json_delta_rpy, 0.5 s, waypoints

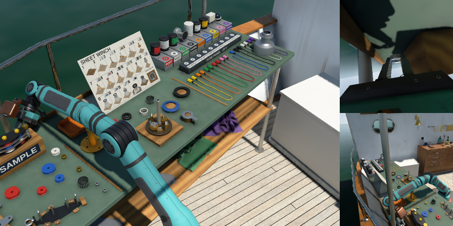R 912 432 44, -37 69 -62, -88 -47 1, 26. Base. Camera -468 518 1168, 64 -43 -64, -56 -83 0

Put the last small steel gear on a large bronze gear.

{"arm": {"position": {"x": -7.7, "y": -18.3, "z": 130.7}, "rotation": {"roll": 0.3, "pitch": -0.2, "yaw": -1.5}, "grip": 0.01}, "base": {"forward": 0.0, "left": -0.1, "turn_left": 0.0}}
